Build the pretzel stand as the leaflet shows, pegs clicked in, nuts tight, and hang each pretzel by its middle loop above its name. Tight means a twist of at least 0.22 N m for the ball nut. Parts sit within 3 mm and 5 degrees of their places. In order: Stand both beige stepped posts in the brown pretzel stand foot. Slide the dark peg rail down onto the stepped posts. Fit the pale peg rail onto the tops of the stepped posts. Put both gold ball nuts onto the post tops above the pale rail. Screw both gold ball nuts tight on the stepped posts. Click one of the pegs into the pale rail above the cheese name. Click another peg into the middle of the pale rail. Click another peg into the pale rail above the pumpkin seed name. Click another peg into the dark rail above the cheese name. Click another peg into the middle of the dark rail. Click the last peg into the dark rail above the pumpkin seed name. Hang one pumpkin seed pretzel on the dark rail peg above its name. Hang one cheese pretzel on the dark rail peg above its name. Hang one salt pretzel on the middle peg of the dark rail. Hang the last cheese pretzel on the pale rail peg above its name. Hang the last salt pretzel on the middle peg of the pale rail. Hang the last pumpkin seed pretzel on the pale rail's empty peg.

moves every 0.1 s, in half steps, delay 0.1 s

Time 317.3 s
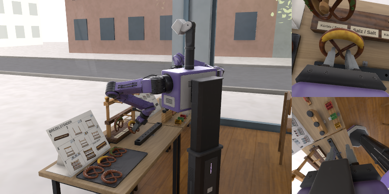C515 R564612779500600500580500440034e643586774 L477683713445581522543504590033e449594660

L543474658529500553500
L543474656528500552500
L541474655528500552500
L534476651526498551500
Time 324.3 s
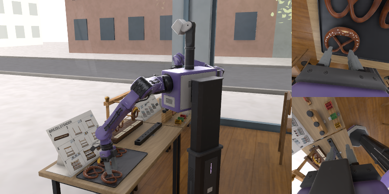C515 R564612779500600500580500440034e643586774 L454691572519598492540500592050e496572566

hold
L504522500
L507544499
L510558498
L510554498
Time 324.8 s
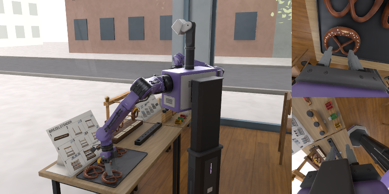C515 R564612779500600500580500440034e643586774 L455694572519598492540500592050e496574566

L506536496
hold
L503506499
hold
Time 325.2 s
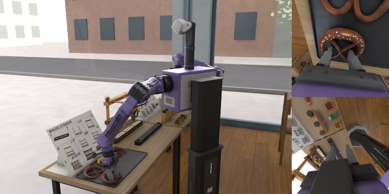C515 R564612778500600500580500440034e643586774 L456701571519598492540500592050e493578566

hold
L500500500500500500497
hold
hold
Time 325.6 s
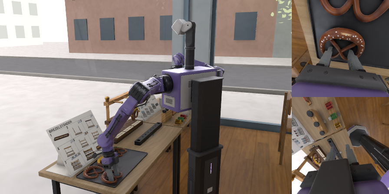C515 R564612779500600500580500440034e643586774 L456701571519598492540500592050e493578566

L500500500500500500497
hold
L500500500500500500497
hold
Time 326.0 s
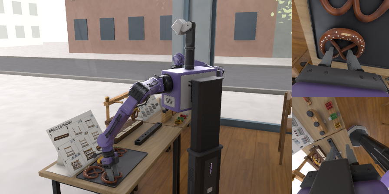C515 R564612779500600500580500440034e643586774 L456701571519598492540500592044e493578566

L500500500500500500497
hold
L500498500500500500497
hold
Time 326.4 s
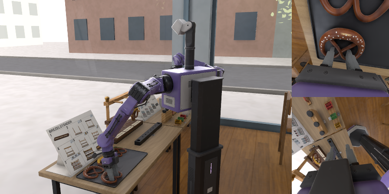C515 R564612779500600500580500440034e643586774 L456701571519598492540500592038e493578566

L500500500500500500497
hold
L500500500500500500497
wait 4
L500478500
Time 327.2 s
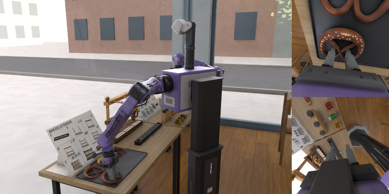C515 R564612779500600500580500440034e643586774 L456701571519598492540500592033e493578566

L500456504
L502438523499500502500
L504438549498500504500
L505450588498500508500
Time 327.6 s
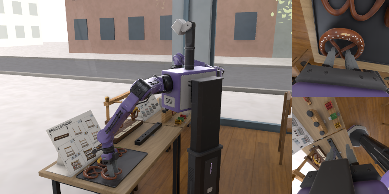C515 R564612778500600500580500440034e643586774 L456694573518598492540500592033e496575566

L507468620499500511500
L508486645501500512500
L509498657502500514500
L507504660503500517500
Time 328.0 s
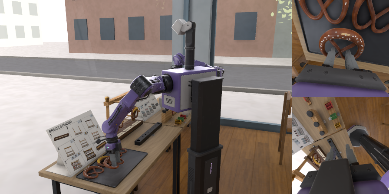C515 R564612779500600500580500440034e643586774 L457689592513599491540503592033e496570566

L506506662504500518500
L506508662504500520500
L506506662505500521500
L506506662505500525500
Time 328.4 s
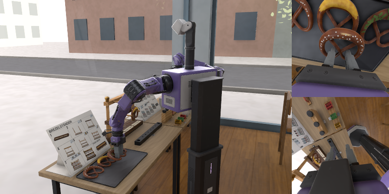C515 R564612779500600500580500440034e643586774 L458690618503600492540506592033e487576569

L506502662509500527500e397546567
L508500663511500532500
L509496664513502536500
L517494663516502539500
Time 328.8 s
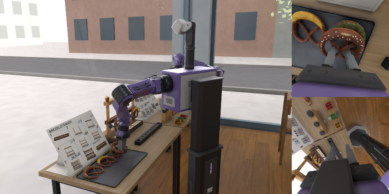C515 R564612778500600500580500440034e643586774 L459691645487599496539509592033e471584578

L521488663519502543500
L526484661520502548500
L531480661525502553500e416532720
L535476661528504556500e448540733
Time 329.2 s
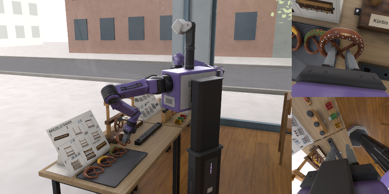C515 R564612778500600500580500440034e643586774 L462689671463593505538510592033e451589604

L542470662531504558500
L544466661533506559500
L547462660535506560500
L544460661535506560500
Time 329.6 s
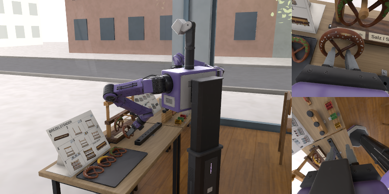C515 R564612779500600500580500440034e643586774 L468685697435573520537507593033e445596643

L541458659534506562500
L534458656534506562500
L525458647531506558500
L510464619526504547500
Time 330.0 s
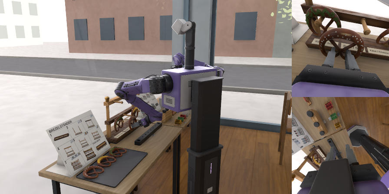C515 R564613779500600500580500440034e643586774 L473678723415541533538503593033e460599678

L496474588520504532500
L491486549511502519500
L493494523
hold
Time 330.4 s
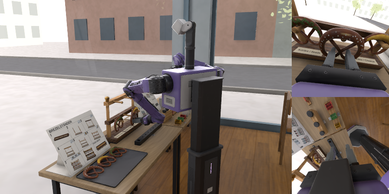C515 R564613779500600500580500440034e643586774 L474674737410521538539500592033e473600691

hold
hold
L483500507502502501500
L463500515504500502500
L446500522
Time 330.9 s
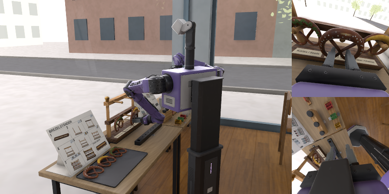C515 R564612779500600500580500440034e643586774 L473674738410520539539500592033e473600691

L438500525
L441502524
L446504522
L461510516
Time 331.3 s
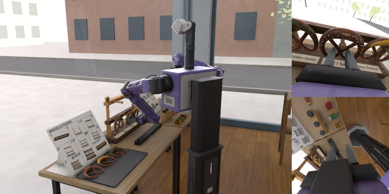C515 R564612779500600500580500440034e643586774 L464674742410519538539499592033e469601687

L475512510
L488510505
hold
hold
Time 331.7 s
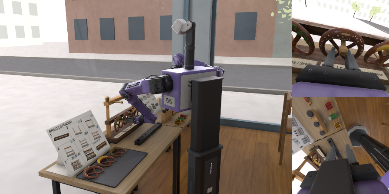C515 R564612779500600500580500440034e643586774 L459676744410519538539499592033e467603685

hold
L500500500500500500514
hold
hold
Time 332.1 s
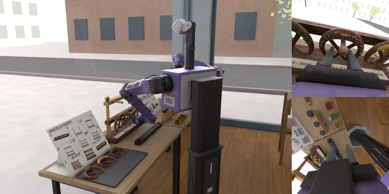C515 R564612779500600500580500440034e643586774 L458676744410519539539499592047e467603685

hold
L504500497
L523496489
L542492479
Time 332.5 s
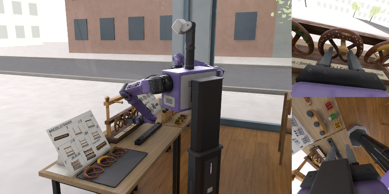C515 R564612779500600500580500440034e643586774 L459676744410519538539499592047e467603685

L554494460496500491500
L548502439489500481500
L519520409480498465500
L488534382473498451500
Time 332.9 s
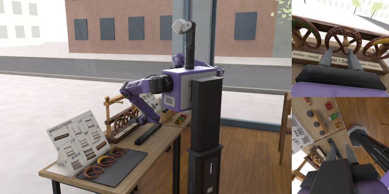C515 R564613779500600500580500440034e643586774 L467676737411526538539500592047e468601686

L460542361468496439500
L448542351467496436503
L447534343469496437500
L452524342472496441500
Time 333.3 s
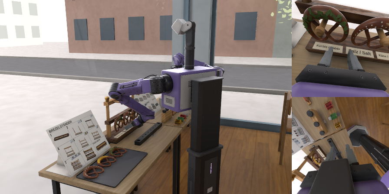C515 R564612779500600500580500440034e643586774 L461683715425559529538504592050e452598664

L458516338474496444500
L461512337477496448500
L464512336480498450500
L464512336481498453500
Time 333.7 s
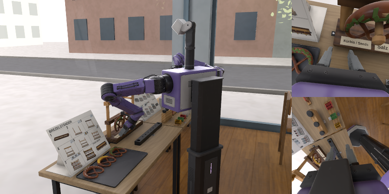C515 R564613779500600500580500440034e643586774 L453686689447583517538506592050e445591627

L466514335482498455500
L468512336482498455500
L469510334485498459500e618484351
L471504335487498460500
